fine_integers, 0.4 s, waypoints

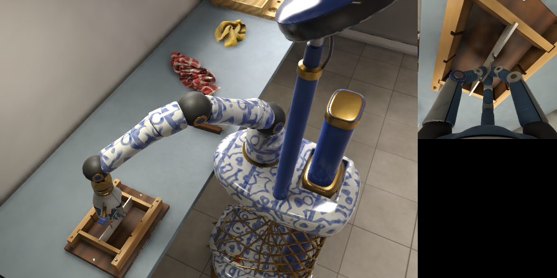R 401 463 91, -2 1 -100, 100 0 -2, 0, tips 0 -9 146, 5 5 146, -5 5 146. Base. Camera -184 900 1232, 30 -58 -76, -89 -46 -1
40125,46308,9146,-22085,-22024,156,0,0,-896,14610,539,469,14559,-475,479,14555,0,0,0

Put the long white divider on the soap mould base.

40162,46312,8207,-22085,-22023,150,3429,0,1781,12773,-2523,-1445,11661,2504,-1426,11640,1,-9,0
